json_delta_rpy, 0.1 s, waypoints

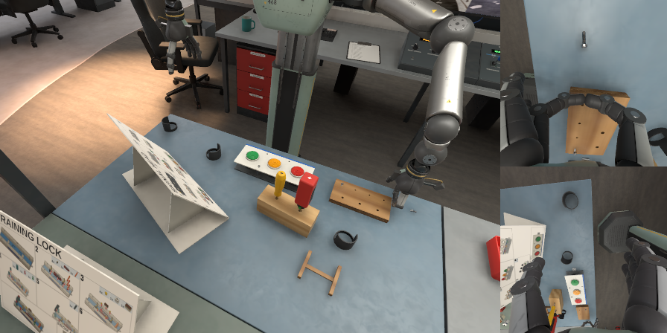R 444 -270 318, 0 0 -100, -100 1 0, 126, tips 0 -72 145, 23 71 147, 0 71 147, -23 71 147. L 483 590 31, 1 -1 -100, 100 6 1, 0, tips 0 10 129, 23 -90 139, 0 -5 130, -23 -90 139. Base. Camera 1184 357 759, -62 -29 -73, -44 90 2

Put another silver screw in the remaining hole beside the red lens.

{"right": {"position": {"x": -0.2, "y": -0.2, "z": 0.0}, "rotation": {"roll": 0.3, "pitch": 0.3, "yaw": 0.2}, "thumb": {"thumb_x": 0.0, "thumb_y": -0.1, "thumb_z": -0.1}, "index": {"index_x": 0.0, "index_y": -0.3, "index_z": 0.1}, "middle": {"middle_x": 0.0, "middle_y": -0.1, "middle_z": 0.1}, "ring": {"ring_x": 0.0, "ring_y": 0.1, "ring_z": 0.1}}, "left": {"position": {"x": -0.5, "y": 3.3, "z": 3.5}, "rotation": {"roll": 0.0, "pitch": 0.1, "yaw": 7.1}, "grip": 0.04, "thumb": {"thumb_x": 0.0, "thumb_y": 4.8, "thumb_z": 0.0}, "index": {"index_x": 0.0, "index_y": -7.6, "index_z": -5.2}, "middle": {"middle_x": 0.0, "middle_y": -6.6, "middle_z": 0.0}, "ring": {"ring_x": 0.0, "ring_y": -8.0, "ring_z": -6.4}}, "base": {"forward": 0.1, "left": 0.1, "turn_left": 0.0}}
